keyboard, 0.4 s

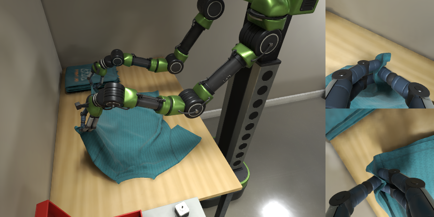R -409 786 1151, -42 89 -17, 91 41 -5, 0, tips 0 -5 144, 12 5 147, -12 4 145. L -324 678 688, -50 84 -20, -55 -13 82, 0, tips 0 5 144, 12 -7 147, -12 -8 145. Base. Camera 1716, 1 64 77, 100 -1 0

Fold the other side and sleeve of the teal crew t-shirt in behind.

R> a8 s2 l1 L> a10 r10 s2 k1 j2
